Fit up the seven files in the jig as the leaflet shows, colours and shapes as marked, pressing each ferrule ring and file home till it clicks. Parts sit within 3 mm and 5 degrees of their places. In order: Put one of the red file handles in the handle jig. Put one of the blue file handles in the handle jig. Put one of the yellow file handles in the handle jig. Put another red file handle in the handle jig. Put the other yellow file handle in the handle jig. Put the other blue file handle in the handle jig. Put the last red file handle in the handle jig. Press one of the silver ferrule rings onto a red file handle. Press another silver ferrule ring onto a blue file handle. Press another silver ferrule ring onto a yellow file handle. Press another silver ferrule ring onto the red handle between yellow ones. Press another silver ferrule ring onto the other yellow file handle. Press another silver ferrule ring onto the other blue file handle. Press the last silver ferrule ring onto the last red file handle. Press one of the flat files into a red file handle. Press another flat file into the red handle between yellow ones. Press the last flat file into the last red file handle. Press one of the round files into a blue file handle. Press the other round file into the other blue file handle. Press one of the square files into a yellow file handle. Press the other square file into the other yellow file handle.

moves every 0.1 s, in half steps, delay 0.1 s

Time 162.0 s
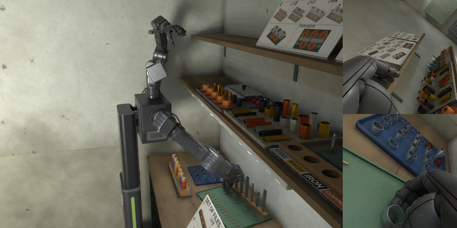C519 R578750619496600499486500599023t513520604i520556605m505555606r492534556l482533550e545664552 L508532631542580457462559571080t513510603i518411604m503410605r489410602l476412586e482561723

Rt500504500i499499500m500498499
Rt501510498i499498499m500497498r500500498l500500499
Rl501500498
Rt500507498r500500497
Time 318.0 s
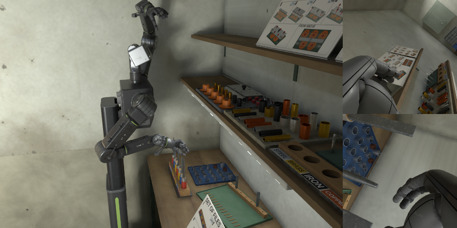C519 R520691628579551466537504593033t512516604i520563605m505562605r491535554l481534548e414664580 L486510628540579455465559573080t513510603i518411604m503410605r489410602l476412586e465539720

R621508427490518502500e649570429
R621514429492518502500r500499501l501500501e636552450
R621520433492518502500
R621524437492520500500
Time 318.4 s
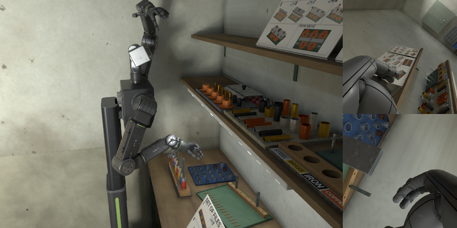C519 R537692617575550457545509589034t512516604i520563605m505562605r491535555l482534549e438676570 L487510626540580455465559573080t513510603i518411604m503410605r489410602l476412586e465539719

R622526441494520498500l500499501
R622530447496524498500
R624534451498526498500
R624538459498530498500e600518542
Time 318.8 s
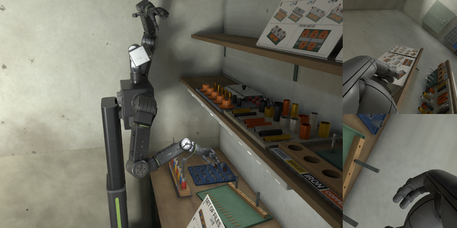C519 R558697606569548446556512582034t512516604i520563605m505562605r491534555l482533550e454681570 L487510627540580455465559573080t513510603i518411604m503410605r489410602l476412586e465539720

R625542467500532496500e611508531
R621544473502536494500e617500529
R615546479502536492500e617492529
R605546481504534492500e612486533
